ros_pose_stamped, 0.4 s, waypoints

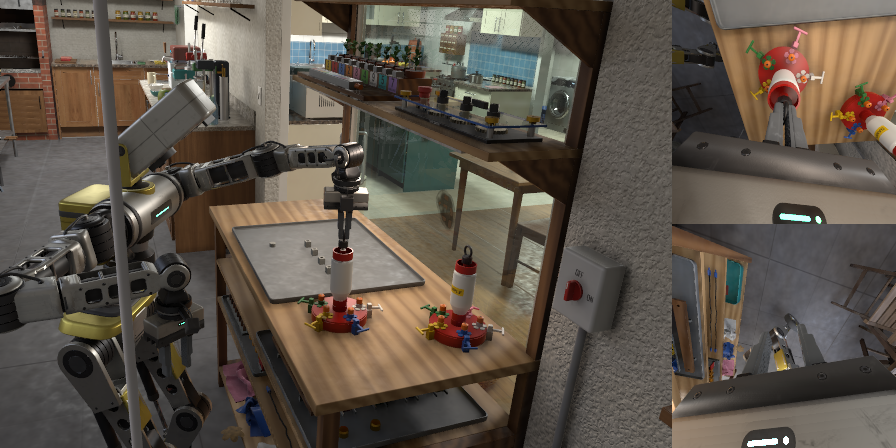R 297 -362 101, 0 0 -100, -50 -87 0, 37. L 571 80 252, 0 0 -100, 98 21 0, 5. Base. Camera 736 -1314 796, -12 93 -35, 99 15 5
right_pose: {position: {x: 0.2972, y: -0.3615, z: 0.1015}, orientation: {x: 0.966, y: -0.259, z: 0.000, w: 0.000}}
right_gripper: {position: 0.0368}
left_pose: {position: {x: 0.5710, y: 0.0797, z: 0.2520}, orientation: {x: 0.630, y: 0.777, z: 0.001, w: 0.002}}
left_gripper: {position: 0.0050}
base: {forward: 0.0000, left: 0.0000, turn_left: 0.000}

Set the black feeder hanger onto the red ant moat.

right_pose: {position: {x: 0.2972, y: -0.3616, z: 0.1015}, orientation: {x: 0.966, y: -0.259, z: 0.000, w: 0.000}}
left_pose: {position: {x: 0.5712, y: 0.0799, z: 0.2459}, orientation: {x: 0.676, y: 0.737, z: 0.000, w: 0.003}}
left_gripper: {position: 0.0004}
